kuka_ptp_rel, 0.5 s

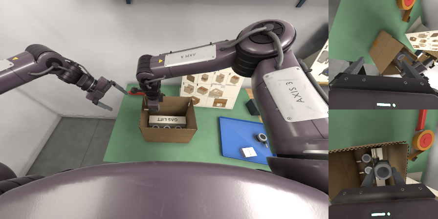R joints 103 1 -112 88 -69 4 89, 476 52 978, 16 -2 -99, 99 -3 16, 49. L joints 103 70 -108 103 -64 32 -23, 463 241 1044, -2 -58 -82, 48 -72 50, 110. Torso joints 794. Base. Head 0 57. Camera 126 4 1491, 54 0 -84, 0 -100 0

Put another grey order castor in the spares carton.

R: PTP_REL {A1 -11.84, A2 -4.54, A3 -5.59, A4 -14.37, A5 4.90, A6 2.88, A7 -7.92}
R: GRIP(39.1)
L: PTP_REL {A1 0.03, A2 0.21, A3 -0.01, A4 0.12, A5 -0.03, A6 0.00, A7 -0.10}
